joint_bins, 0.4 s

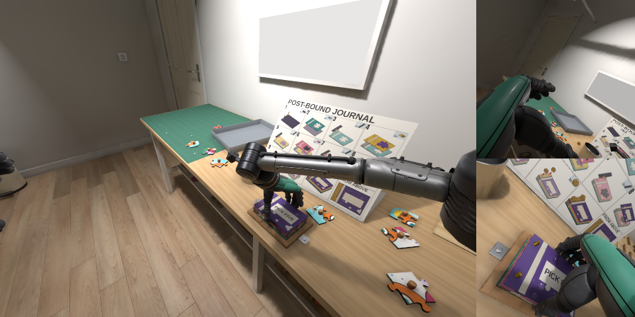R joints 108 9 -105 74 66 -95 108, 606 -41 43, -11 -7 -99, 71 -70 -3, 85, tips 15 -2 125, 21 97 126, 3 98 126, -12 92 122, -27 92 108. L joints -10 12 70 140 104 -57 26, 363 393 286, 69 -71 -14, -69 -60 -41, 96, tips 15 12 123, 21 -106 124, 4 -106 125, -13 -107 122, -28 -104 102. Torso joints 151. Base. Head 8 17. Camera 206 13 452, 85 13 -52, 13 -99 -3

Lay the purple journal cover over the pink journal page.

128 128 128 128 128 128 128 239 128 107 127 128 141 127 128 137 128 128 131 129 129 129 128 128 128 128 128 128 128 128 255 128 128 128 128 128 128 128 128 128 128 128 128 128 128 128 128 128 128 128 128 128
